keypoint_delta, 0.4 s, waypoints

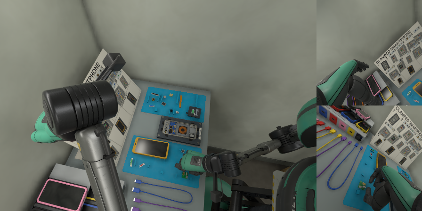R 111 741 168, 0 100 0, -94 0 35, 4, tips 18 33 107, 18 61 108, 6 43 74, -10 40 66, -22 39 59. L -181 363 162, 0 100 0, 94 0 -35, 96, tips 15 12 123, 21 -106 124, 4 -106 125, -13 -107 122, -28 -104 102. Base. Camera 1617, -1 84 55, 100 1 0

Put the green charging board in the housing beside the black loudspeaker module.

R498524495504500499496500503t500500500i500500500m500500500r500500500l501500500 L500500500 B500500500
